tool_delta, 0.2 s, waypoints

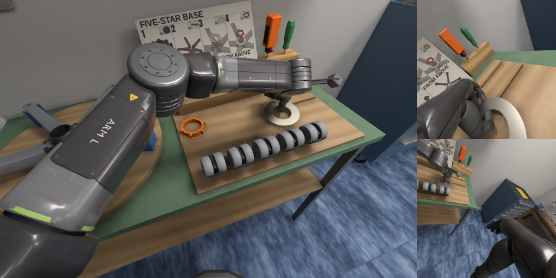R 424 175 11, 0 100 0, 37 0 93, 96, tips 15 -12 123, 21 106 124, 4 106 125, -13 107 122, -28 104 102. L 217 406 505, 5 99 13, -10 14 -99, 10, tips 17 -29 107, 18 -63 108, 6 -45 63, -10 -42 56, -22 -42 51. Base. Head 22 39. Camera 429, -5 75 66, 100 7 0

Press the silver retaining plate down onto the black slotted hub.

R500500500500500500500 L500497476500500500490t502482491i504518490m500501501r500500500l500500500 B500500500
